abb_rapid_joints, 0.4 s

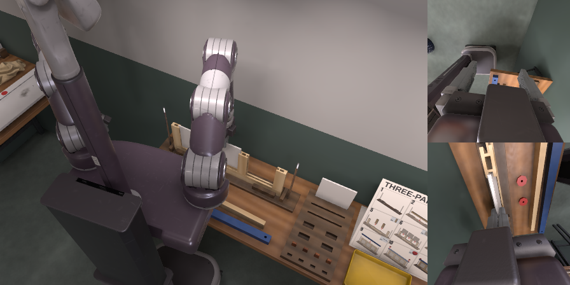R joints -11 47 18 105 0 10 111, 412 -123 201, 0 0 -100, -99 17 0, 5. L joints 41 27 48 103 1 3 38, 271 374 203, -1 -1 -100, 99 -17 -1, 94. Torso joints 901. Base. Camera -400 -393 1276, 58 22 -78, 34 -94 -2
T_ROB_R: MoveAbsJ [-10.6,47.1,18.4,104.6,-0.5,9.8,110.9], vmax, fine, tool0;
T_ROB_R: g_MoveTo 5.3;
T_ROB_L: MoveAbsJ [41.5,26.5,47.6,103.1,0.5,3.3,38.4], vmax, fine, tool0;
T_ROB_L: g_MoveTo 94.0;
Set_torso [900.8];
Set_base [0.0,0.0,0.0];

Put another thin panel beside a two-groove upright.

T_ROB_R: MoveAbsJ [-10.7,50.2,19.3,102.4,-0.7,7.7,111.2], vmax, fine, tool0;
T_ROB_R: g_MoveTo 0.4;
T_ROB_L: MoveAbsJ [41.4,26.6,47.6,103.0,0.4,3.3,38.6], vmax, fine, tool0;
